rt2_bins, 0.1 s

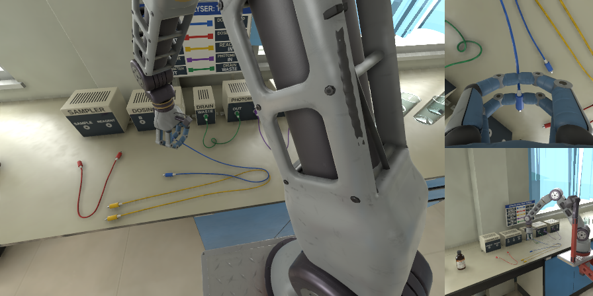R 737 276 96, -4 -4 -100, -80 60 1, 0, tips 18 -6 129, 18 5 130, -18 12 128, -18 -11 127. Base. Head -9 49. Camera 304 178 538, 65 -10 -75, -15 -99 0

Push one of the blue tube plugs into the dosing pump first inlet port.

0 135 136 126 128 128 107 255 128 128 128 128 128 128 128 128 128 128 128 128 128 128 128 128 128
